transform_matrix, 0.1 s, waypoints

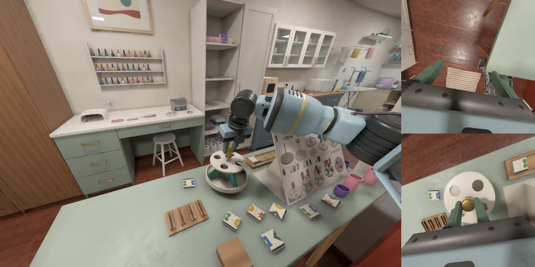R 599 -314 175, 26 -2 -96, -7 -100 0, 28. L 344 429 169, 1 0 -100, 0 -100 0, 110. Base. Camera 215 -34 474, 83 -33 -44, -37 -93 0
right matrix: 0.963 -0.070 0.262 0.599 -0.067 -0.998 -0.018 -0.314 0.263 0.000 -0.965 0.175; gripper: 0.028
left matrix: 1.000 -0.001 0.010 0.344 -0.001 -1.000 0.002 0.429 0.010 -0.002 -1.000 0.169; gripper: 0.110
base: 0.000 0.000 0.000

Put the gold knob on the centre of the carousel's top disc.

right matrix: 0.964 -0.081 0.253 0.600 -0.078 -0.997 -0.021 -0.314 0.254 0.001 -0.967 0.170; gripper: 0.000
left matrix: 1.000 0.001 0.000 0.344 0.001 -1.000 0.000 0.428 0.000 0.000 -1.000 0.170
